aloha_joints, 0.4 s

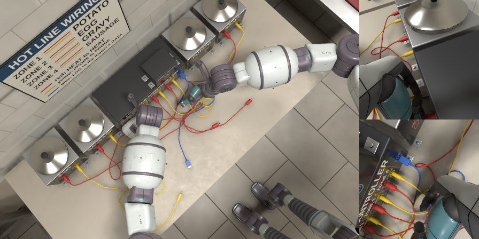R joints 85 44 -80 100 -104 58 -29, 737 -46 89, 21 87 -45, 5 -47 -88, 14, tips 24 34 133, 26 83 135, 9 54 93. L joints 93 29 -90 79 -124 85 -31, 847 135 39, 25 -34 -91, -4 -94 34, 0, tips 23 -46 132, 27 -71 136, 9 -56 78. Torso joints 501. Base. Camera 550 151 1260, 13 -12 -98, -73 -68 -2
[1.629, 0.509, -1.566, 1.378, -2.168, 1.489, -0.547, 0.00, 0.023, -0.046, 0.132, 0.027, -0.071, 0.136, 0.009, -0.056, 0.078, 1.483, 0.773, -1.403, 1.747, -1.819, 1.018, -0.499, 0.12, 0.024, 0.034, 0.133, 0.026, 0.083, 0.135, 0.009, 0.054, 0.093, 0.501, 0.000, 0.000, 0.000]

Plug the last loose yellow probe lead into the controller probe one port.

[1.622, 0.546, -1.569, 1.464, -2.177, 1.510, -0.501, 0.00, 0.027, -0.059, 0.126, 0.029, -0.059, 0.130, 0.009, -0.057, 0.077, 1.483, 0.773, -1.403, 1.748, -1.819, 1.018, -0.499, 0.12, 0.024, 0.034, 0.133, 0.026, 0.083, 0.135, 0.009, 0.054, 0.092, 0.501, 0.000, 0.000, 0.000]
